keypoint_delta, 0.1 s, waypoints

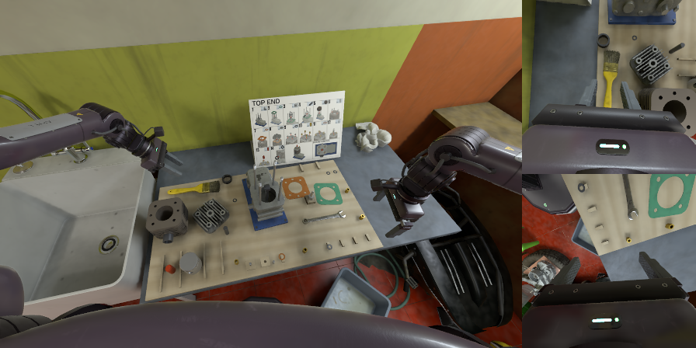R 376 551 267, 0 100 -1, 6 1 100, 110. L -306 560 460, 52 85 8, 15 0 -99, 43. Base. Head 3 52. Camera 1495, 0 79 61, 100 0 0

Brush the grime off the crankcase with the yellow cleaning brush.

R499500499501501503501499503 L501522500501500500500500500 B500500500 E495499
